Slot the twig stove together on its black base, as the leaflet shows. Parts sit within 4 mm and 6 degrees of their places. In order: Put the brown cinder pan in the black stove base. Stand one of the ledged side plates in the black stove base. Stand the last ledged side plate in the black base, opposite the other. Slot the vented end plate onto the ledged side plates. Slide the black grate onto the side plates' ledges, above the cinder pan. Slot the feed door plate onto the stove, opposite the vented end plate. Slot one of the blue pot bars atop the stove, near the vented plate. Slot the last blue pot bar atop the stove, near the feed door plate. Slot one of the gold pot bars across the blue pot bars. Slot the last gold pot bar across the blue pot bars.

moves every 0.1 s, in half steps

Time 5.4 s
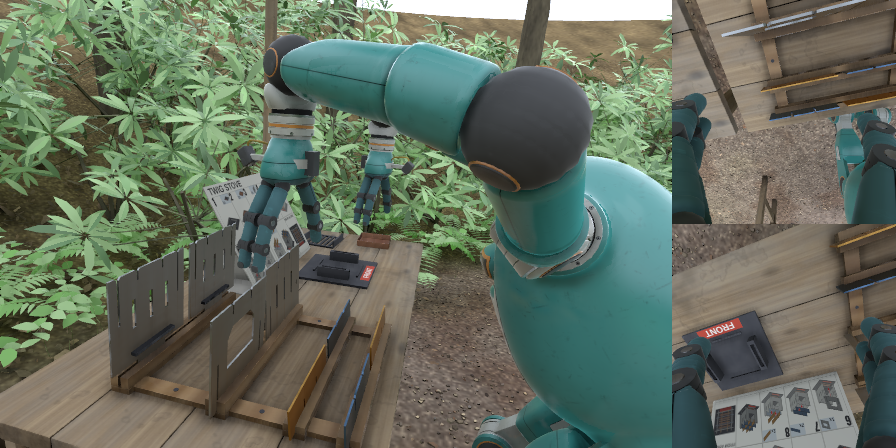C514 R528549485500600500450500413126t500425646i512574647m488574647e574502542 L487539384500600500549500587126t500575645i512426647m488426647e538496331

hold
Rt500498499i500503499m500503499
Rt500490494i500510495m500510495
Rt500481487i500520488m500520488
Rt500477483i500524484m500524484
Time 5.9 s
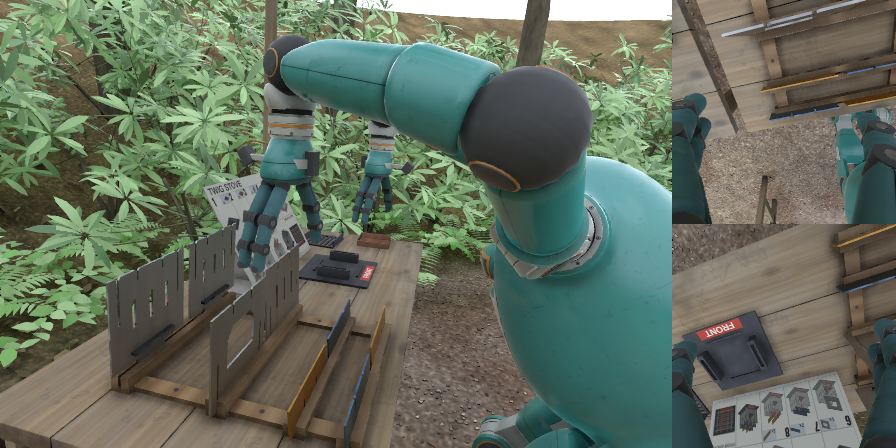C514 R528549485500600500450500413126t500412638i512587640m488587640e573502542 L487539384500600500549500587126t500575645i512426647m488426647e538496331

Rt500481485i500520486m500520486
Rt500489491
Rt500496496
hold
hold
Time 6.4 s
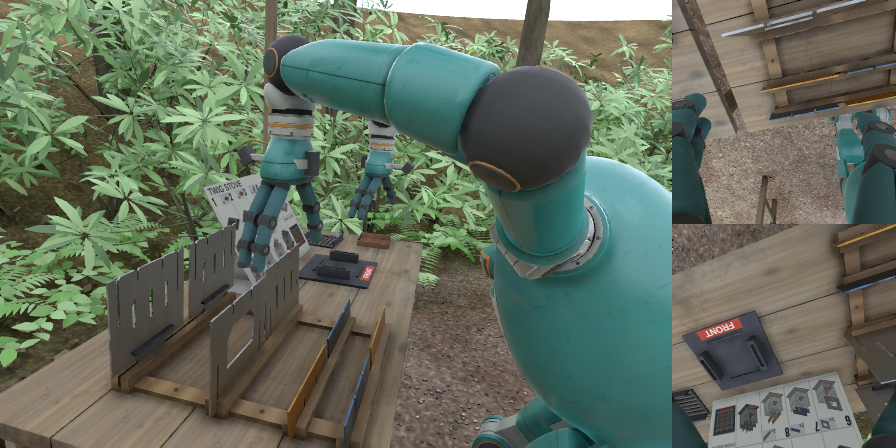C514 R528549485500600500450500413126t500398626i512602629m488602629e573502542 L487539384500600500549500587126t500575645i512426647m488426647e538496331

R500492500e497508500 L500492500e503492500
R502476499501500502500e492512499 L502476499501500502500e504476499
R502458499e493502495 L502460499e505462496
R502446499501500502500e497490490 L502446499501500502500e499462496
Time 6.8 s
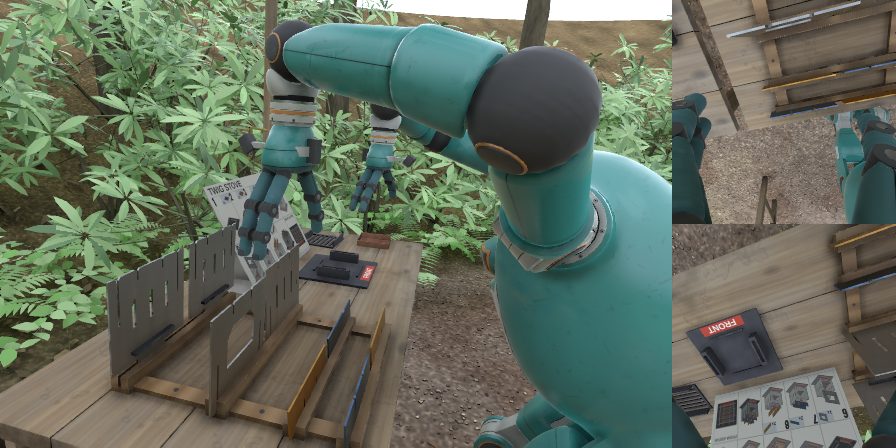C514 R528543485499600501450500413126t500398626i512602629m488602629e572503542 L487534384499600501549500587126t500575645i512426647m488426647e539491331

R500442500e500484487 L502444499e489476496
R500452500e503480487 L500452500e482488494
R500460500500500500500e507478487 L500460500500500500500e474504493
R498466501e510480487 L500466500e463522496
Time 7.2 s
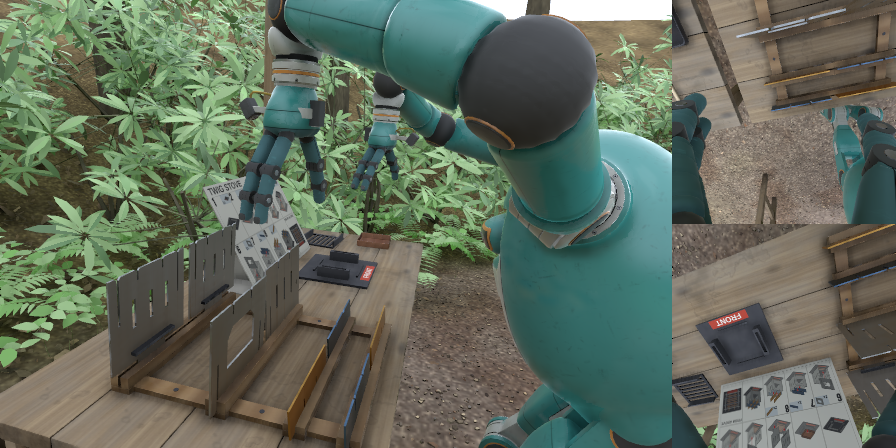C514 R528532485499600501450500413126t500398626i512602629m488602629e573499539 L488522384498600502549500587126t500575645i512426647m488426647e536488330

R497480500499500498500e512488486 L498480501499500498500e464526503
R498502501e504510489 L497500503497500497500e475522507
R498510501499500498500e499516496 L497508503e487512506
Re497512500 Le495506504
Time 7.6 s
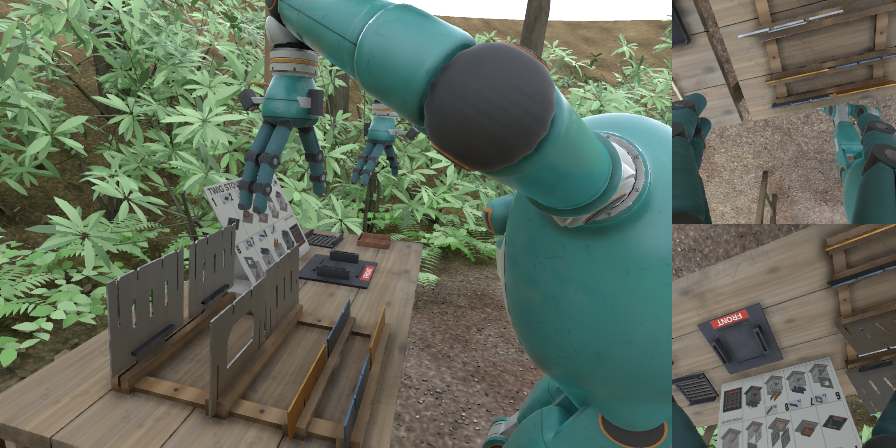C514 R528531485500600500450500413126t500398626i512602629m488602629e574500537 L487521384500600501549500587126t500575645i512426647m488426647e530493331

L500494500
hold
L500498500500500500500
B505497502
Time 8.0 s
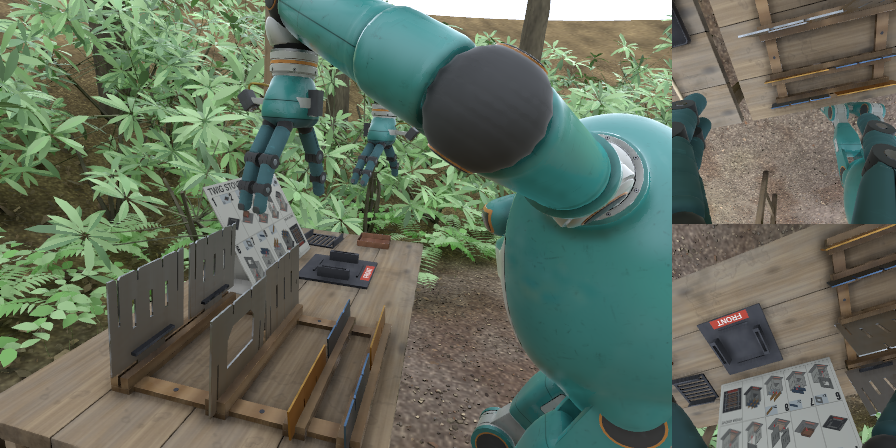C514 R528531485500600500450500413126t500398626i512602629m488602629e574499537 L487521384499600501549500587126t500575645i512426647m488426647e530493331

B515490505
B527482508
B537476510
B544472512
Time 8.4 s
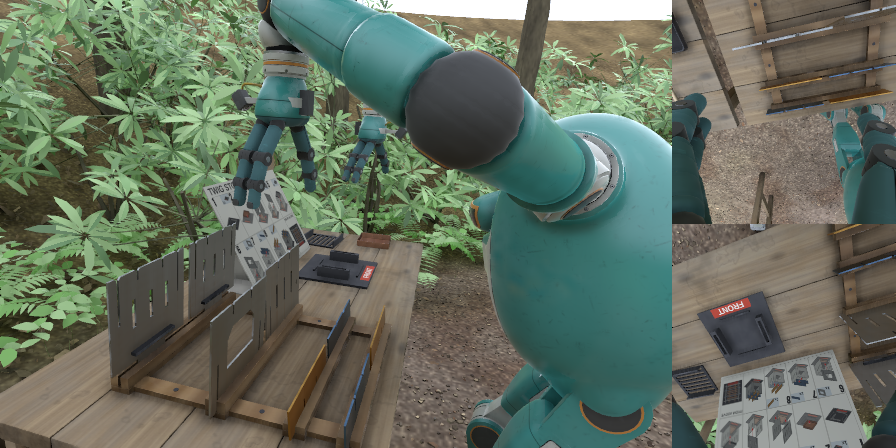C514 R521530494500600501452500412126t500398626i512602629m488602629e566499547 L483521392499600501547500588126t500575645i512426647m488426647e526493340

B548469514
B549469515
B547470514
B541473513
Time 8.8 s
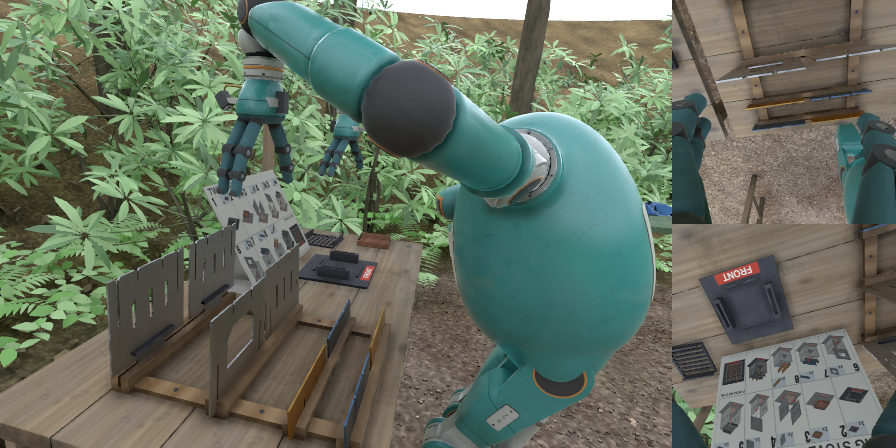C514 R506531512500600500456500410126t500398626i512602629m488602629e549499566 L472521408499600500543500590126t500575645i512426647m488426647e519493358

B534478510
B524485507
B513492504
hold
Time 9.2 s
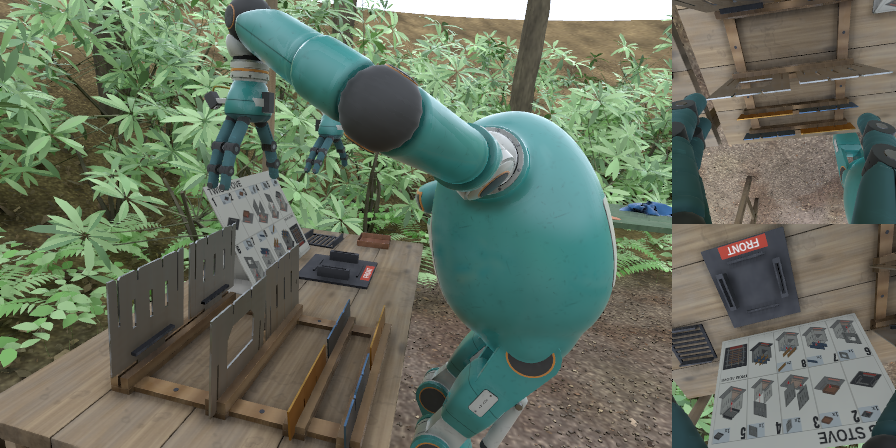C514 R498531521500600500458500409126t500398626i512602629m488602629e540499576 L467521417500600500541500591126t500575645i512426647m488426647e514493367

hold
hold
hold
hold
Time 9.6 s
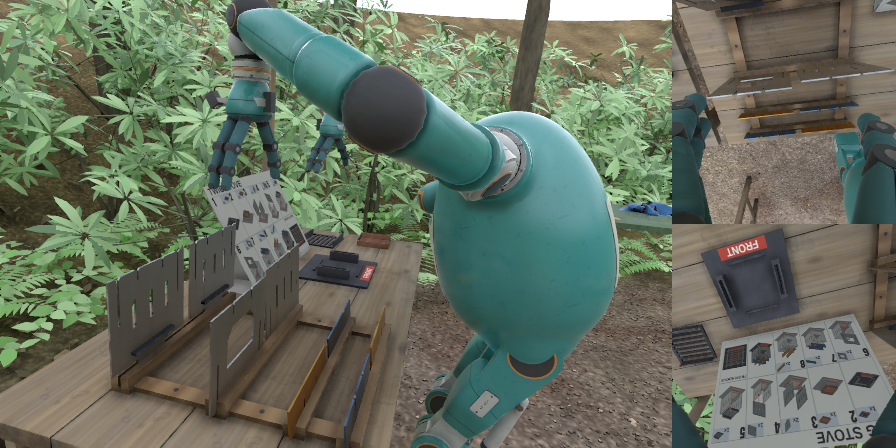C514 R498530520500600500458500409126t500398626i512602629m488602629e540499576 L467521416499600501541500591126t500575645i512426647m488426647e514493367

hold
hold
hold
R514516530500510500500t500508508i500490506m500490506e520492535 L485512497500480500500t500492500i500509500m500509500e498496501
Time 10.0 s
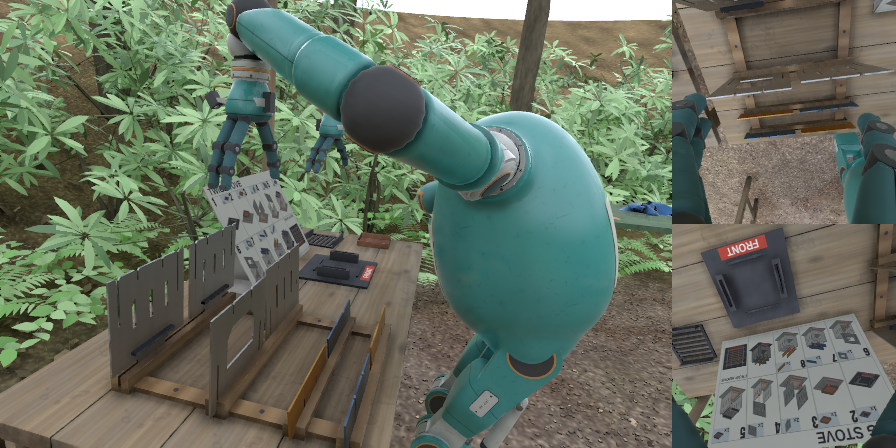C514 R498530520500600500458500409126t500398626i512602629m488602629e540499576 L467521416499600501541500591126t500575645i512426647m488426647e514493367

R528532560500522500500t500512510i500487508m500487508e544484567 L468524492497460500500t500488500i500512500m500512500e497494505
R537542578500530500500t500512510i500487508m500487508e561476579 L462528492496450501500t500489500i500511500m500511500e489500509
R539544584500532500500t500515511i500489508m500489508e568482578 L460530491497446503500t500491500i500511500m500511500
R541550585499534498500t500512508i500488508m500488508e572502576 L454536488498446501500t500493500i500511500m500511500
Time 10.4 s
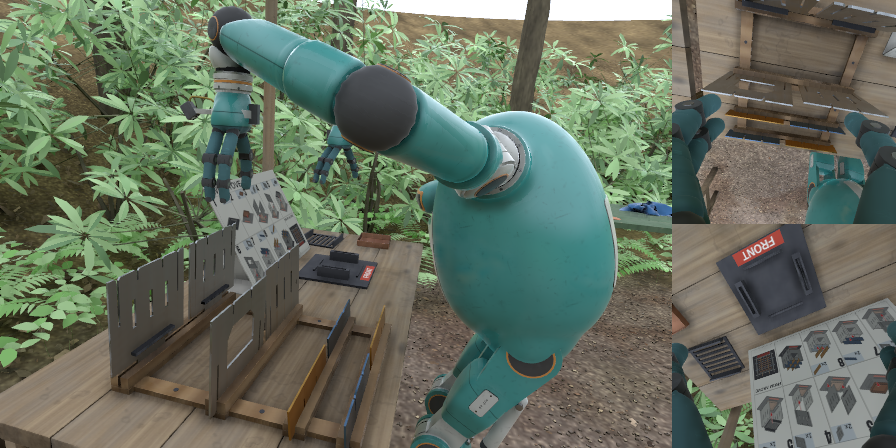C514 R505539536499600501441500420126t500412637i512588638m488588638e552495592 L459526414499600499507501600106t500562646i512440647m488440647e512494368

R541554585499534498500t500507503i500494503m500494503e569522570 L450540486497446500500t500494500i500511500m500511500e474522516
R542552587500534500500t500503502i500496502m500496502 L446536487497446500500t500494500i500511500m500511500e472514520
R542554587500534500500t500504502i500496502m500496502 L445534486496446501500t500494500i500511500m500511500
R541554585500536500500t500514506i500489505m500489505 L447530486496446501500t500493500i500511500m500511500
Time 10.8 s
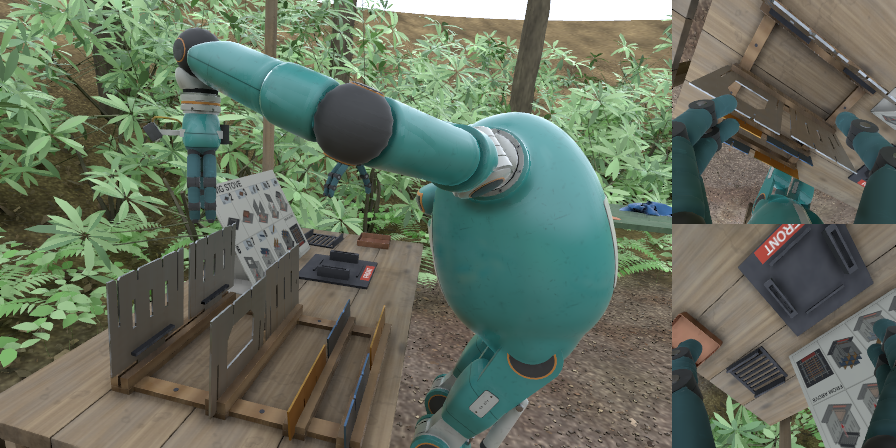C514 R514549552500600500424500435126t500419642i512581642m488581642e568501606 L449534412501600497471503596087t500555646i512452647m488452647e506499373

R539554584500536500500t500501500i500499501m500499501 L452528488497446500500t500492500i500511500m500511500e476516524
R539556584500536497500t500503501i500498501m500498501e577520535 L457530488497446500500t500491500i500512500m500512500e476508524
R539556584502536499500t500493497i500504499m500504499 L460526489497446500500t500491500i500512500m500512500e480508524
R542564584500536500500 L464530490496446498500t500491500i500512500m500512500
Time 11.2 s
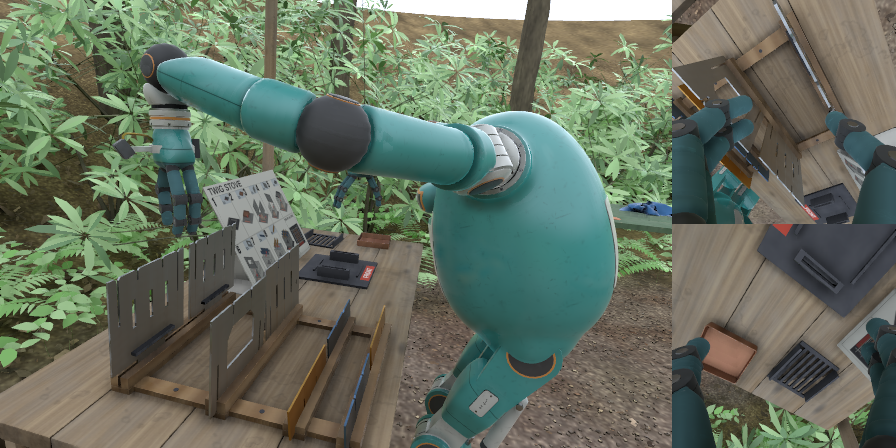C514 R524564573501600500408501462126t500424644i512577644m488577644e586505614 L438541409504600496431506572061t500545646i512467647m488467647e500502379

R537554584501536502500 L467518491497446500500t500491500i500512500m500512500
R539560584499536498500 L470526491499446498500t500489500i500506500m500506500
R539556584500536500500 L468526492499448498500t500488500i500505500m500505500
R541556585500534500500 L474532493497456500500t500487500
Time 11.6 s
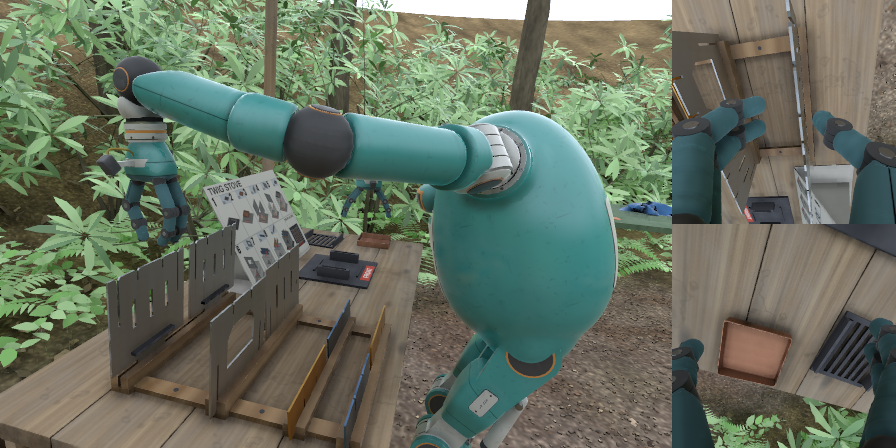C514 R533576592500600500401500489126t500420642i512579644m488579644e601506618 L431546407507600498408508538039t500532646i512477647m488477647e495505385

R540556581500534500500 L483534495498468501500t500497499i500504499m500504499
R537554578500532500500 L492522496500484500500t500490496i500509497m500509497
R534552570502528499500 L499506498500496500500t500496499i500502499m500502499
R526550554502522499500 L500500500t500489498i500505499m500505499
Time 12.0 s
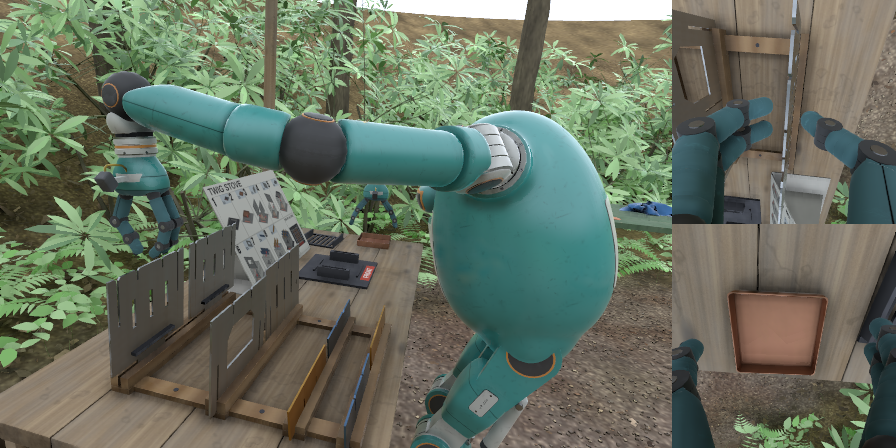C514 R541588609501600500401501513126t500420642i512579644m488579644e611507619 L428551406508600498403508524022t500522644i512483645m488483645e494507386

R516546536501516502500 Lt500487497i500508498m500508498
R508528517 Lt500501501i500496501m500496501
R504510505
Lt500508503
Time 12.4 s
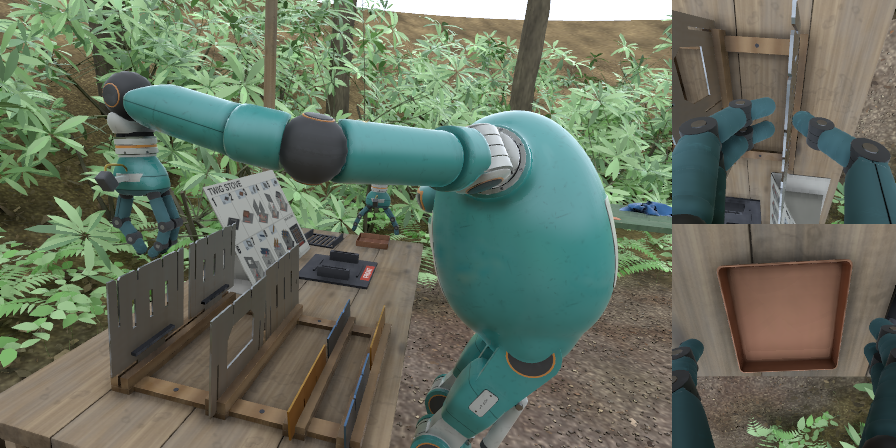C514 R543595614500600500402500520126t500420642i512579644m488579644e613509619 L428551406507600498403508524019t500518644i512482646m488482646e494507386

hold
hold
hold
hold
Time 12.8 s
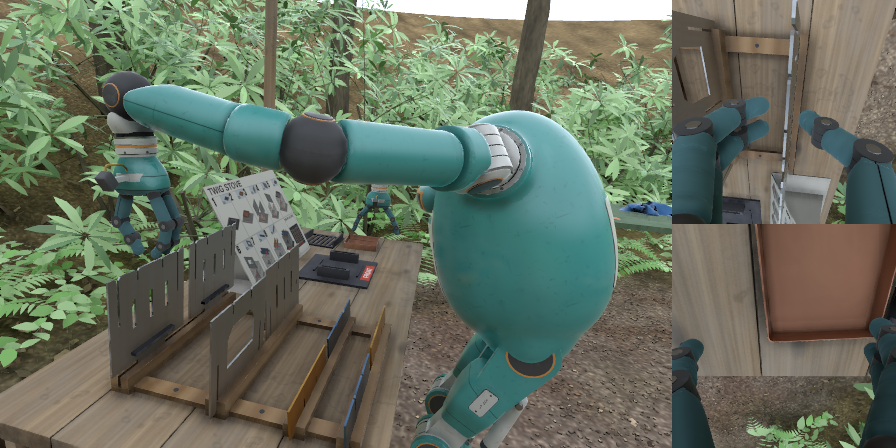C514 R543595614500600500402500519126t500420642i512579644m488579644e613509619 L428551406507600498403508524026t500522646i512479646m488479646e494507386

hold
R480500485
R462500472
R452500466
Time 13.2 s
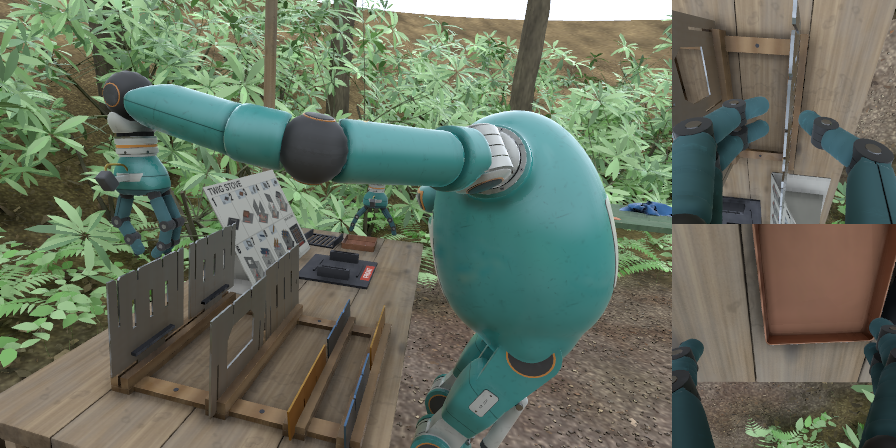C514 R539595611500600500402500519126t500420642i512579644m488579644e609511619 L428551406507600498403508524026t500522646i512479646m488479646e494507386

R452500466e452516498
R456502468
R463502473
R477496485500500500500
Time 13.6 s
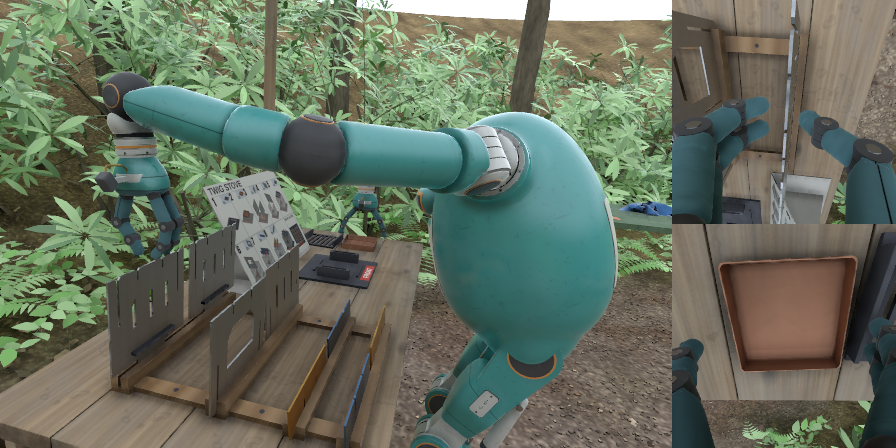C514 R530595604500600500402500519126t500420642i512579644m488579644e600515618 L428551406507600498403508525026t500522646i512479646m488479646e494507386

L500500500
hold
hold
R500516500t500506503i500494503m500494503
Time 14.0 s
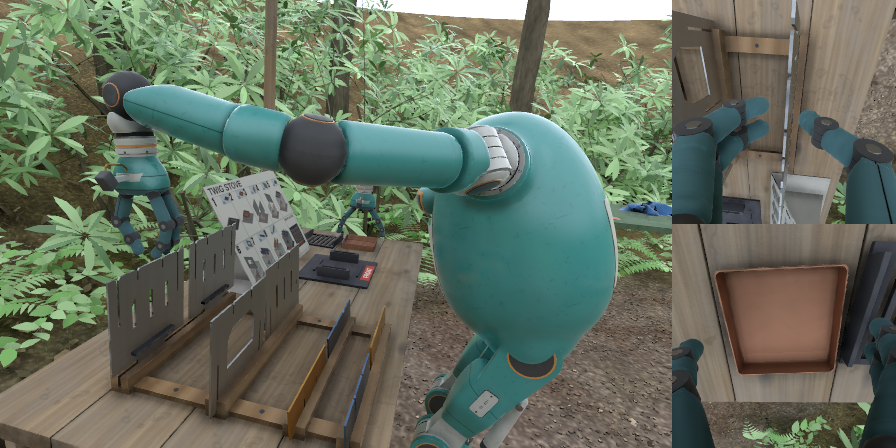C514 R529595603500600500402500519126t500420642i512579644m488579644e599515618 L428551406507600498403508524026t500522646i512479646m488479646e494507386

R502532499
R502538499i500494502m500494502
R500530500i500495501m500495501
R503530500i500494501m500495501
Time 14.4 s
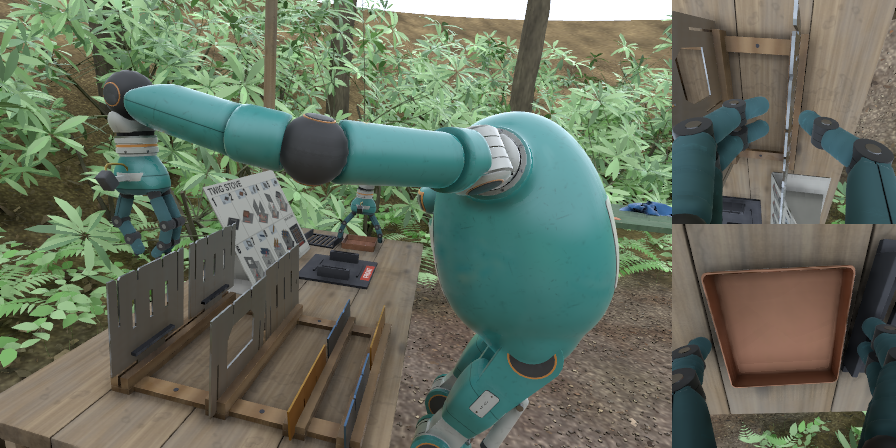C514 R529599603497600501402497519126t500426645i512574645m488574646e599517618 L429551406507600498403507524026t500522646i512479646m488479646e494507386

Rt500502500i500493501m500493501
Rt500504500i500492501m500492501
Rt500505500i500491502m500492501
Rt500505500i500490502m500497501
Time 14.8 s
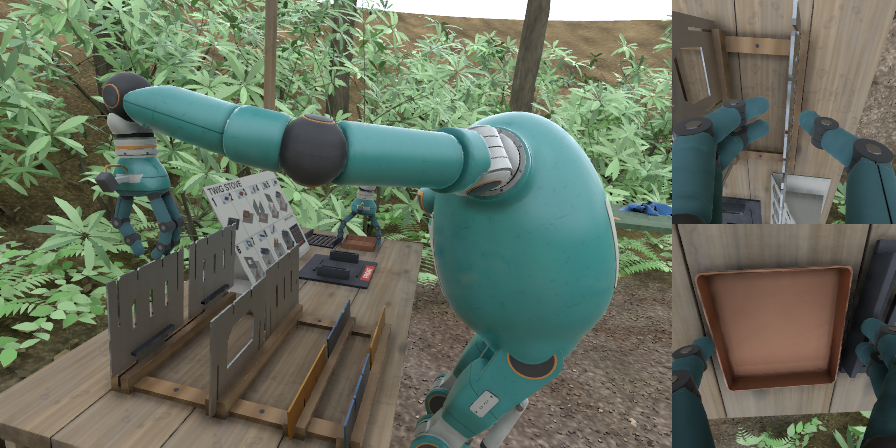C514 R528600603494600501402494519126t500430645i512573644m488572645e600517618 L428551406508600498403508524026t500522646i512479646m488479646e494507386

Rt500499500i500489503m500497502
Ri500488503
Rm500497502
hold
Ri500488503
hold
Ri500487503
hold
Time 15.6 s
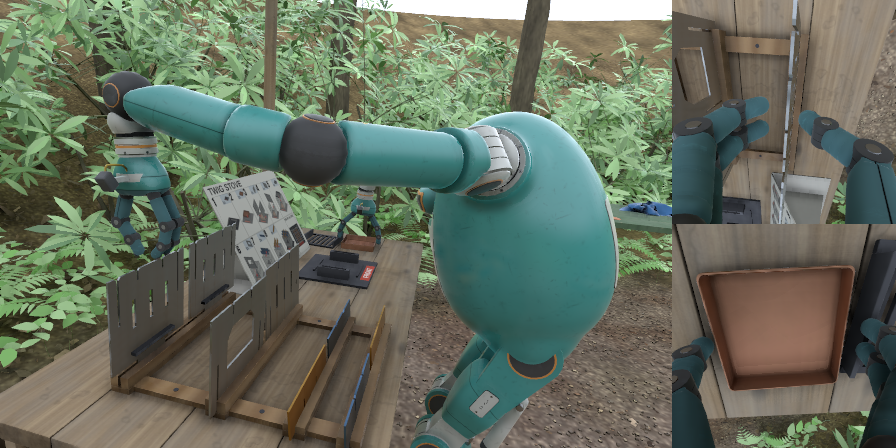C514 R528600603495600501402495519126t500428645i512572643m488573645e600517618 L428551406507600498403508524026t500522646i512479646m488479646e494507386

R509524498496498483500t500507502i500488504m500492503
R512532498495498478500t500517504i500480505m500484504
R515538496494498477500t500527505i500472506m500476506
Rt500528503i500469505m500473505
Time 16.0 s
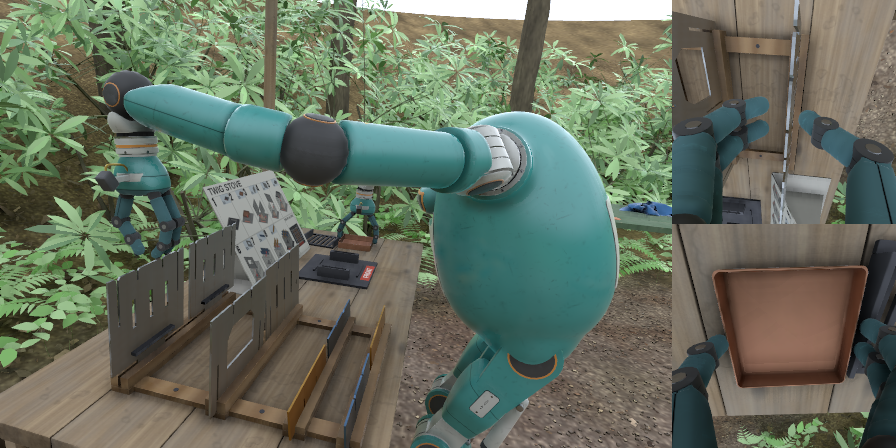C514 R528600603497600501402496519112t500442649i512571643m488571645e599518617 L429551406507600498403508524026t500522646i512479646m488479646e494507386

R517540496495500478500t500521501i500468505m500473505
Rt500519500
R516540497497496477500t500518500i500468505m500472505
R517540499t500518500i500467505
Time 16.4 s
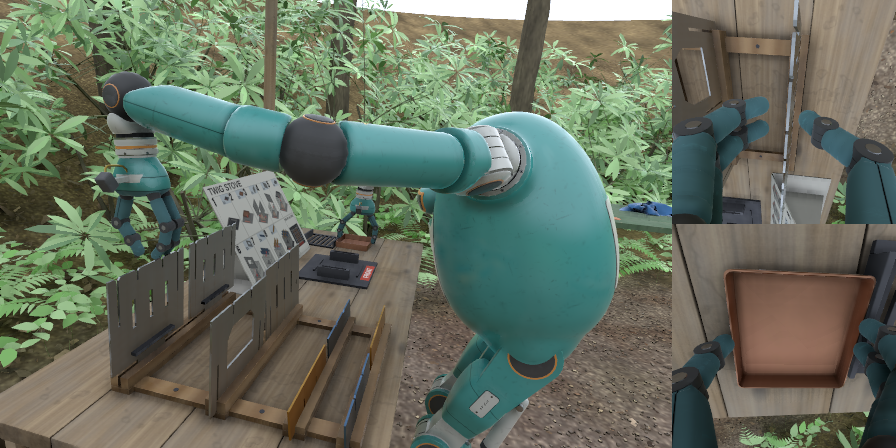C514 R528600603496600501402496521107t500446649i512571643m488571645e599518617 L429551406507600498403508524026t500522646i512479646m488479646e494507386

Rt500518499m500471504
hold
Ri500467504
Rt500519499i500466504m500471504
Rm500470504
hold
R519540498t500520500i500466504
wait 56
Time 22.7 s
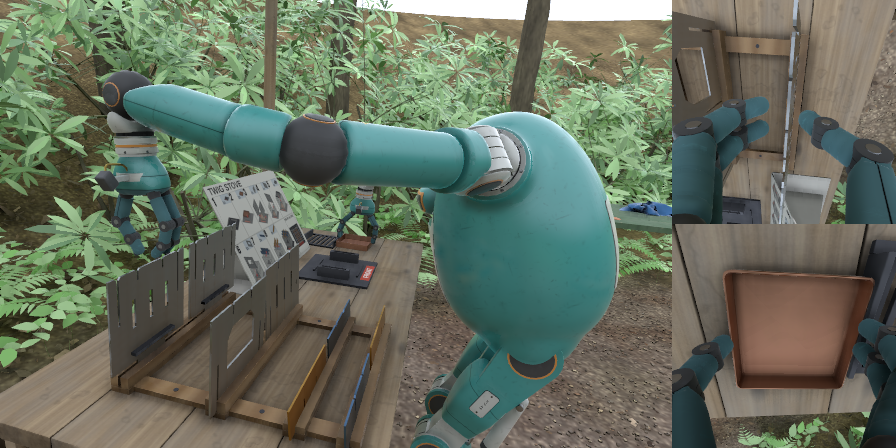C514 R527600603496600501402496520108t500445648i512570643m488570645e599518617 L428551406507600498403507524026t500522646i512479646m488479646e494507386

hold
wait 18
R513520500495496471500t500518500i500472504m500473504
R508504501495494468500t500508501i500486504m500488503
R507504502495474471500t500499500i500501500m500501500
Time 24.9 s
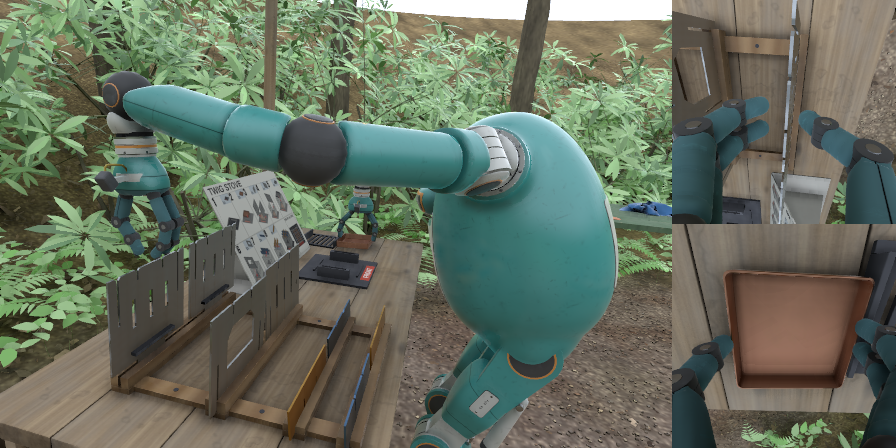C514 R527598604503600499401503517106t500446648i512567644m488570645e596518617 L428551406507600498403508524026t500522646i512479646m488479646e494507386

R506508501494454479500t500498500i500504500m500502500
R505514496493444488500t500494500i500506499m500504500
R502514496492440491500t500494500i500505500m500504500e479504494
R502514496494438492500t500490501i500504502m500507499
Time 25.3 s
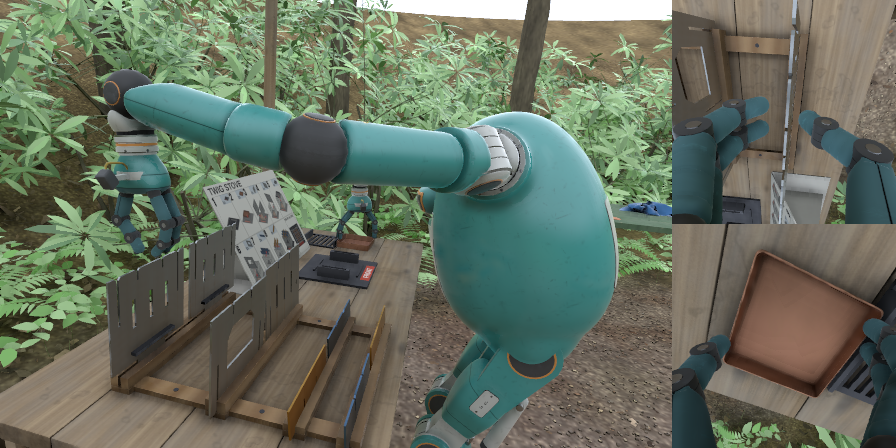C514 R528598604507600498403507477118t500441648i512575643m488577644e594518616 L428550406507600498403507524026t500522646i512479646m488479646e494507386

R500514497494438492500t500481496i500508499m500509496
R502514496494438492500t500483495i500505500m500507497
R502514496493438495500t500487495i500502500
R500512500495440497500i500499501m500499501
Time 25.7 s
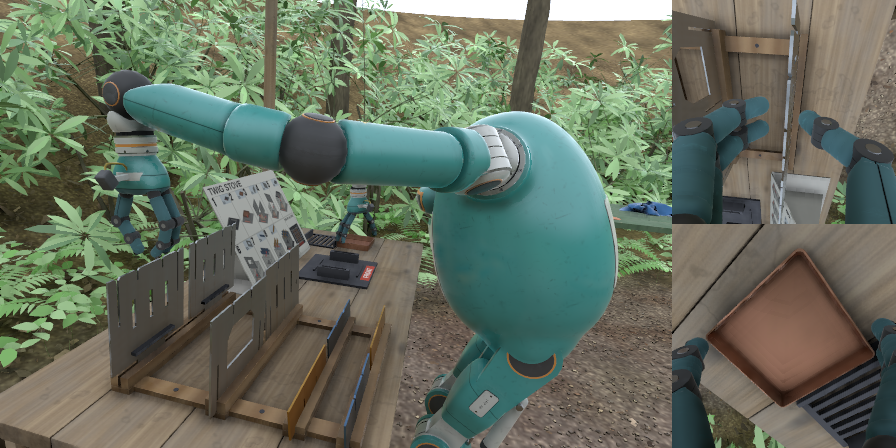C514 R527599604509600498423505437126t500422644i512581643m488588639e593519616 L428551406507600498403508524026t500522646i512479646m488479646e494507386

R500508500495440497500m500496503
R498504501495440497500m500494503
R498504501494442499500m500493503
R500504500494448499500e494496499
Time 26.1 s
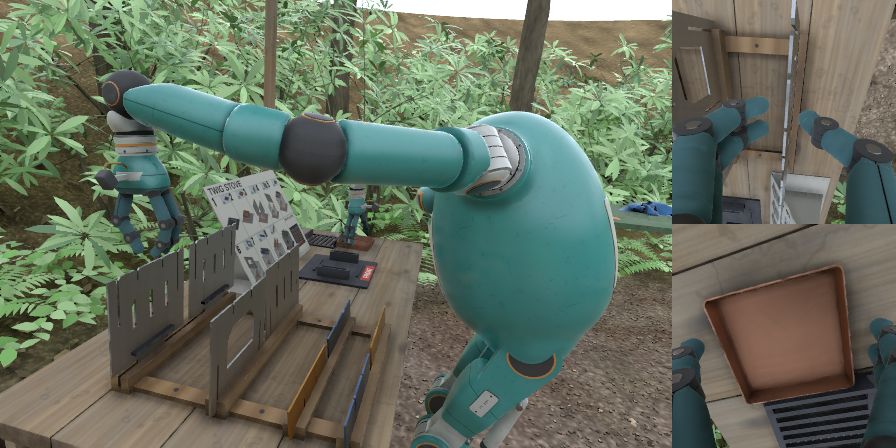C514 R527600604511599498458503410126t500420643i512579644m488581643e591520616 L428550406507600498403507524026t500522646i512479646m488479646e494507386

R500504500496458501500
R498504501497476500500m500499501
R500504500500492500500
hold
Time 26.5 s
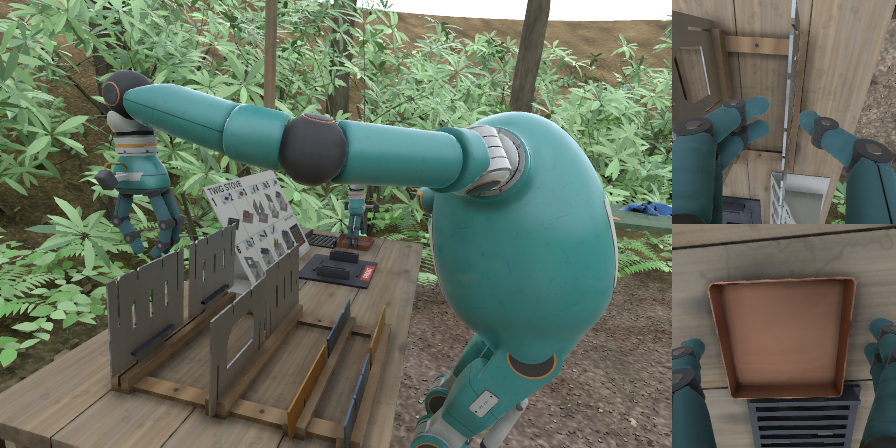C514 R527600604511599498472501404126t500421643i512579644m488579644e591519616 L428551406507600498403507524026t500522646i512479646m488479646e494507386

R500502500500500500500
R500502500
R500498500
R493482501502502512500
R487466500504504520500
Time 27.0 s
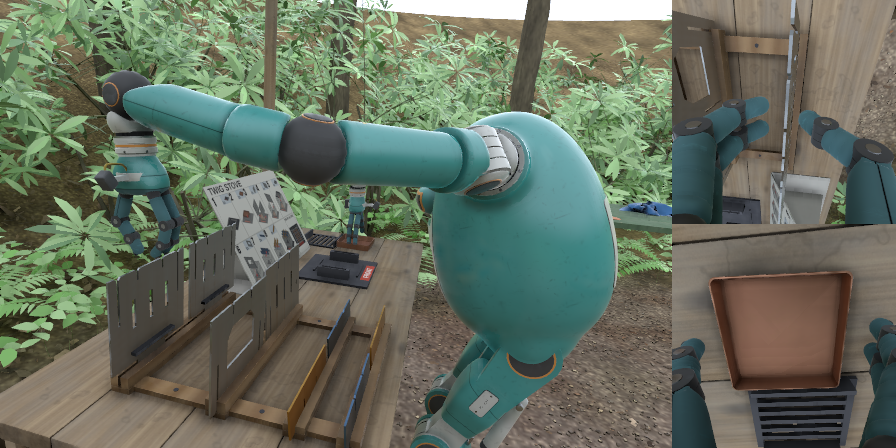C514 R526597605505600499471501404126t500421643i512579644m488579644e592518616 L428551406507600498403508524026t500522646i512479646m488479646e494507386

R493474501503502516500
hold
hold
hold
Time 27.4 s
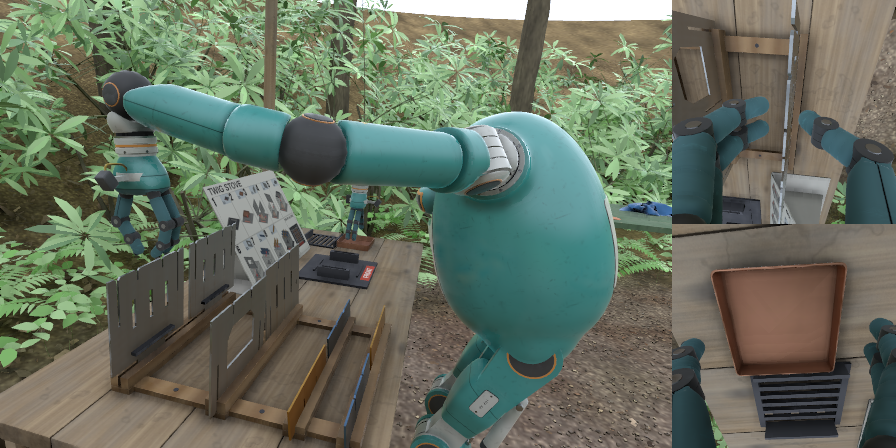C514 R525595605500600500471500404126t500421643i512579644m488579644e595516617 L428551406507600498403508524026t500522646i512479646m488479646e494507386

hold
hold
R500502500
R500504500
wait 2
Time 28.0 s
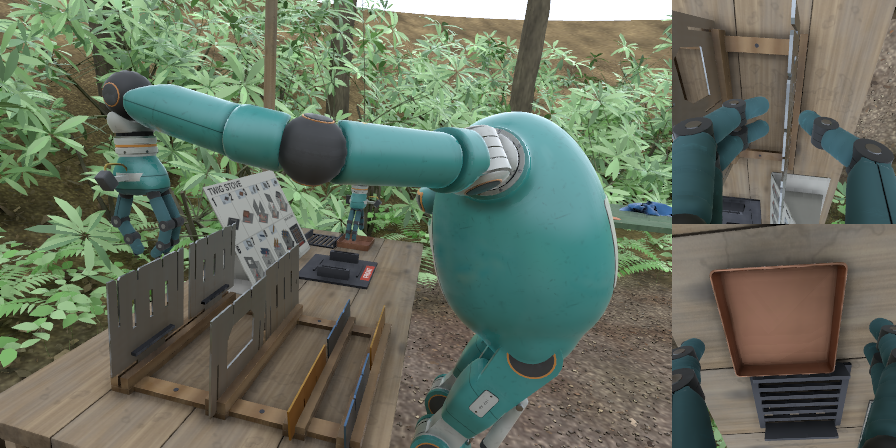C514 R525595605501600500471500404126t500421643i512579644m488579644e595516617 L428551406507600498403508524026t500522646i512479646m488479646e494507386

hold
R501514502502500499500t500505502i500494503m500494503
R501528502502498499500
R501534502
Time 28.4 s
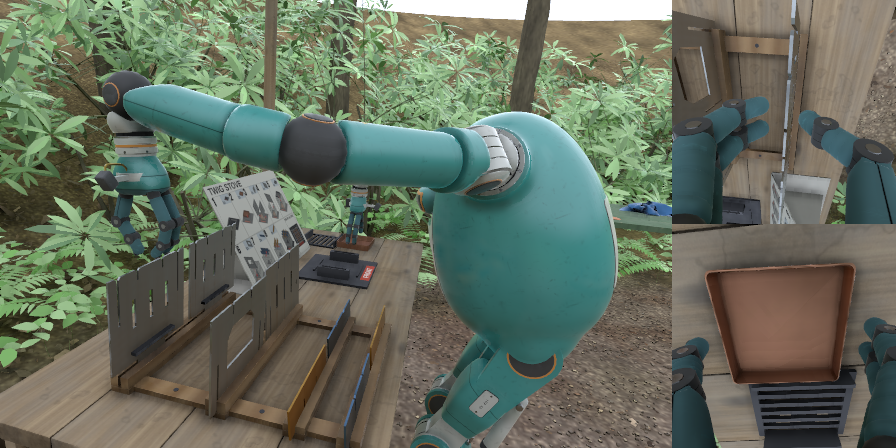C514 R525598605501600501471501404126t500424645i512576646m488575646e594518617 L428551406507600498403508524026t500522646i512479646m488479646e494507386

R501528502t500502501i500495501m500495501
R500518500i500494500m500495500
Rt500502500i500495500m500495500
Rt500503500i500495500m500496500
Rt500505500i500495500m500495500
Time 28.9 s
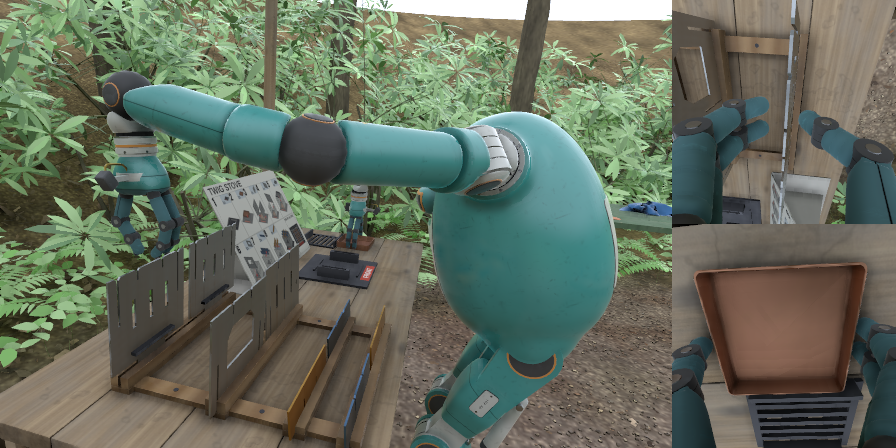C514 R525602605501600501472501404123t500427646i512568647m488568647e594520616 L428551406507600498403508524026t500522646i512479646m488479646e494507386

Rt500505500i500495500
Rt500504500i500496500m500496500
Ri500501500m500496500
Rt500504502i500496501m500497501
Rt500516503i500487502m500489502
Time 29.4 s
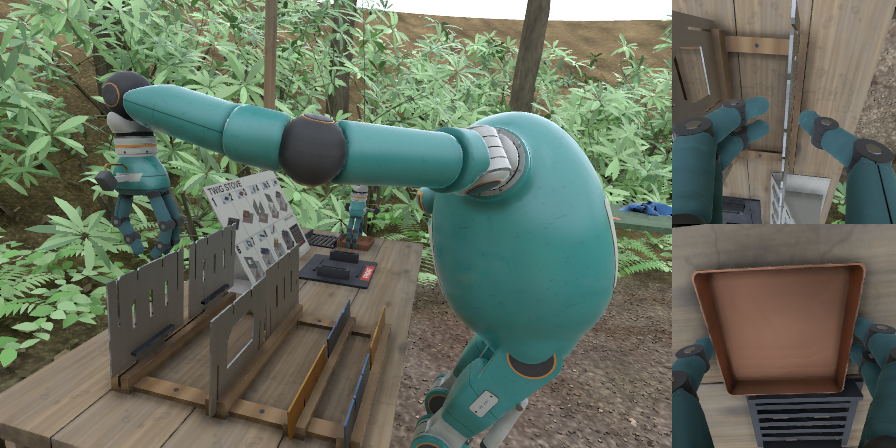C514 R525602605501600501472501404115t500432646i512564647m488564647e594520616 L428551406507600498403508524026t500522646i512479646m488479646e494507386

Rt500527504i500479503m500480503
Rt500530503i500477502m500477502
Rt500530502i500475502m500476502
hold
Rm500476502
hold
R500498500
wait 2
R500484497500502500500
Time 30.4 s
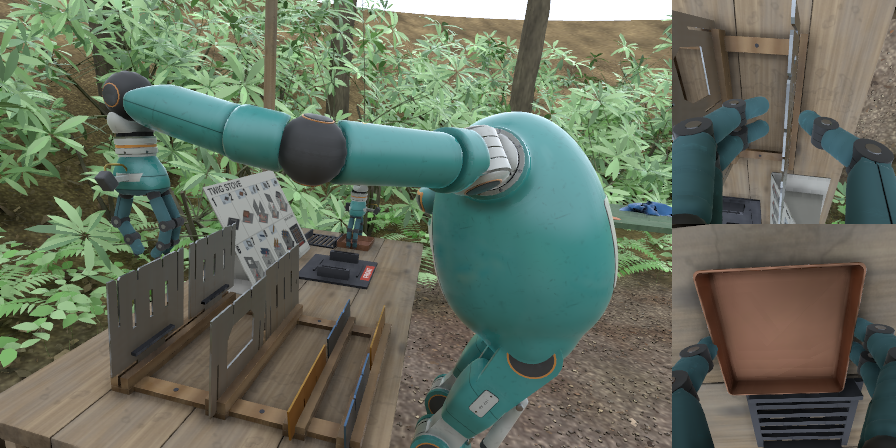C514 R525602605501600501472501404112t500434646i512563647m488563647e594520616 L428551406507600498403508524026t500522646i512479646m488479646e494507386

R501464494500506500500
R502446483500514500500
R504434466500524500500
R501438448500538500500
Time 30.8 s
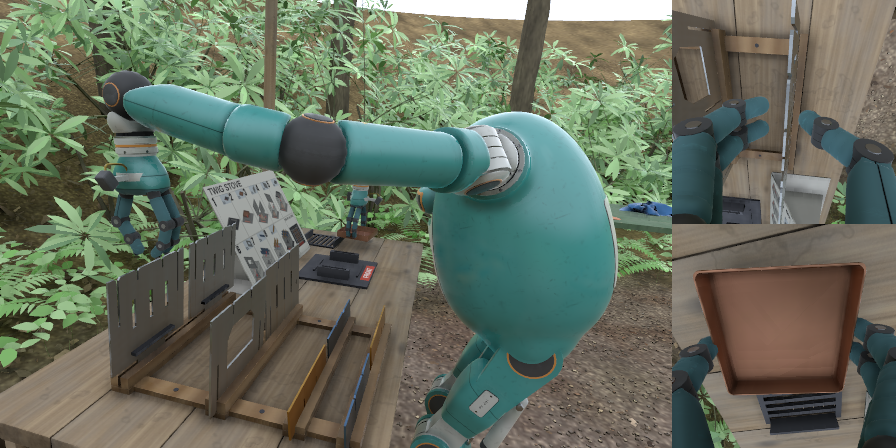C514 R526590600501600501458501409112t500434646i512563647m488563647e595515617 L428551406507600498403508524026t500522646i512479646m488479646e494507386

R498454430500548500500e485480497
R490470418500552500500
R484480410500554500500
R477490405500556500500
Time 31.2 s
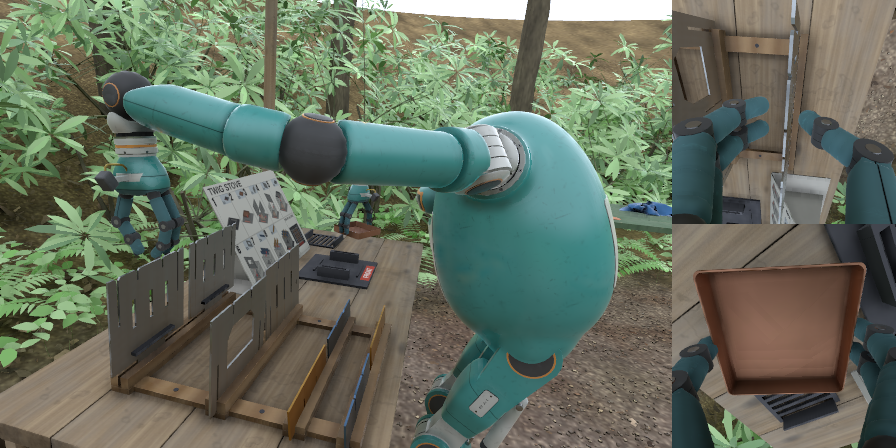C514 R523584581501600501426501433112t500434646i512563647m488563647e589514616 L428551406508600498403508524026t500522646i512479646m488479646e494507386

R473494403500556500500
R471498403500556500500
R470498406500556500500
R472500407498556501500e430518461
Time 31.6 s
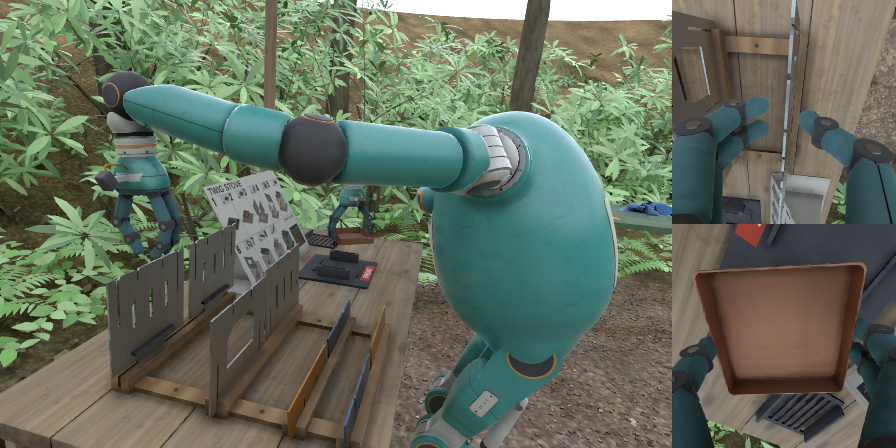C514 R517584563501600501407501464112t500434646i512563647m488563647e574519609 L428551406507600498403508524026t500522646i512479646m488479646e494507386

R472502412498556501500e433516459
R473506416500556500500e437520453
R476508422500552500500e443522451
R479514435500544500500e455522457
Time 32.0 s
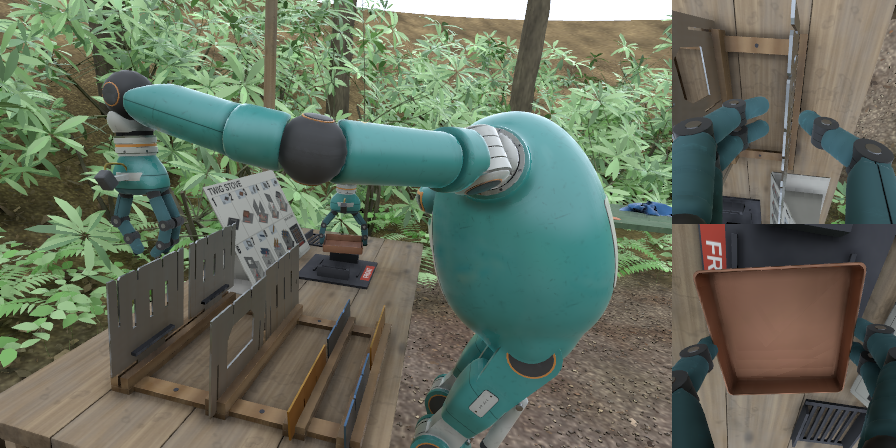C514 R511586543501600501400501508112t500434646i512563647m488563647e560523599 L428551406507600498403508524026t500522646i512479646m488479646e494507386

R484522451500536500500e467522465
R491520469500522500500
R496518485498510501500
R498510494498504501500
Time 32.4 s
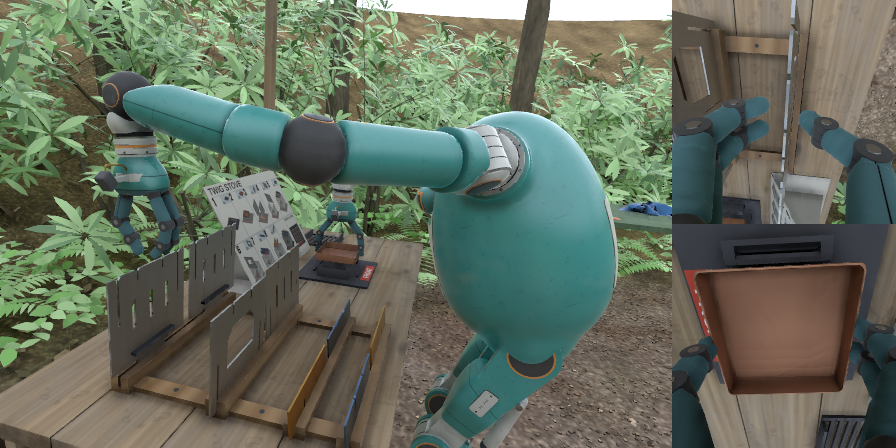C514 R509590537501600501403501523112t500434646i512563647m488563647e555527594 L428551406507600498403508524026t500522646i512479646m488479646e494507386

hold
hold
hold
R503508503
R505518506498498501500
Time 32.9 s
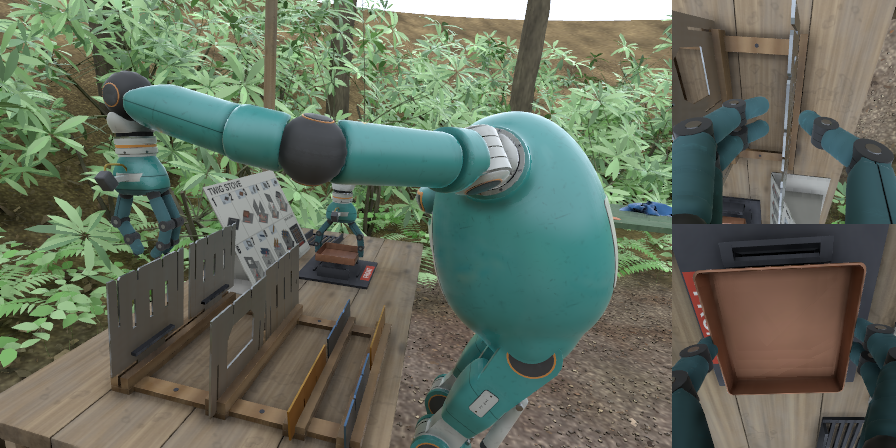C514 R509591537501600501403501523112t500434646i512563647m488563647e556528594 L428551406507600498403508524026t500522646i512479646m488479646e494507386

R504524505
R501524502498500501500
R502524499
R500522500
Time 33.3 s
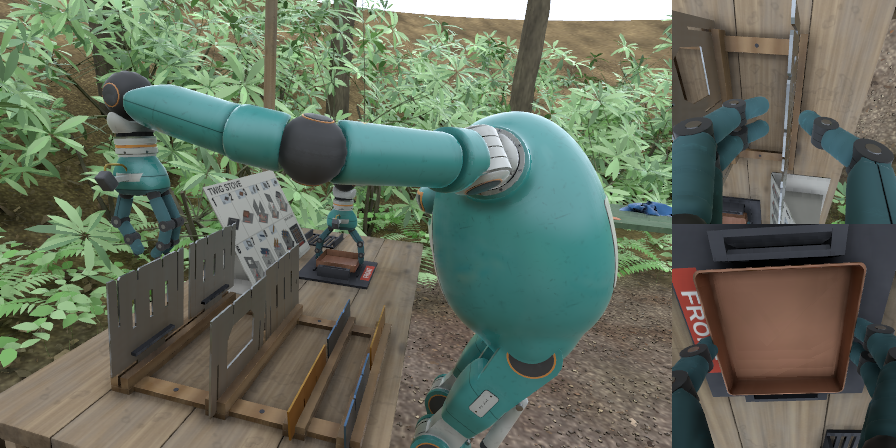C514 R509597537500600500403501523112t500434646i512563647m488563647e557531594 L428551406507600498403508524026t500522646i512479646m488479646e494507386

R499516498
R500512500
R500506500
hold
